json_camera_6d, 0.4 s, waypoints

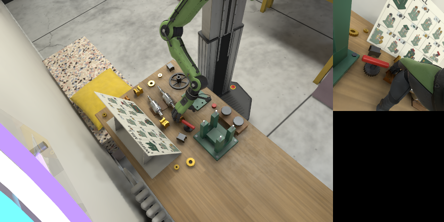R 102 24 1193, 16 46 87, -85 51 -11, 92, tips 15 -7 124, 21 100 125, 4 101 126, -12 101 122. Base. Camera 1071, -11 -49 -86
{"arm": {"position": [0.102, 0.024, 1.193], "rotation": [0.496, 0.726, -0.477, -0.853, 0.511, -0.110], "gripper": 0.092, "thumb": [0.015, -0.007, 0.124], "index": [0.021, 0.100, 0.125], "middle": [0.004, 0.101, 0.126], "ring": [-0.012, 0.101, 0.122]}, "base": [0.000, 0.000, 0.000]}

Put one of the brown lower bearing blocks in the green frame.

{"arm": {"position": [0.099, 0.026, 1.193], "rotation": [0.511, 0.717, -0.474, -0.844, 0.523, -0.119], "gripper": 0.080, "thumb": [0.015, 0.003, 0.124], "index": [0.021, 0.091, 0.125], "middle": [0.004, 0.093, 0.126], "ring": [-0.012, 0.093, 0.122]}, "base": [0.000, 0.000, 0.000]}
